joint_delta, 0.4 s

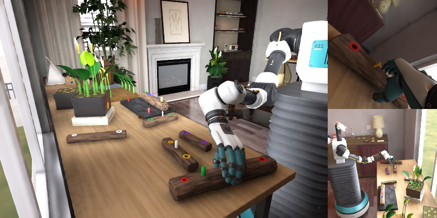R joints 52 -8 61 32 -73 -70, 692 -38 29, 33 9 -94, 33 92 21, 72, tips 15 3 124, 21 90 126, 4 90 125, -12 90 122, -27 93 108. Torso joints 283. Base. Camera 1129 211 383, -62 -72 -32, -76 65 -2

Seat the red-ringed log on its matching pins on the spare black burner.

R501500497501502499478t500513500i500489500m500488500r500488500l500489501 B500500500
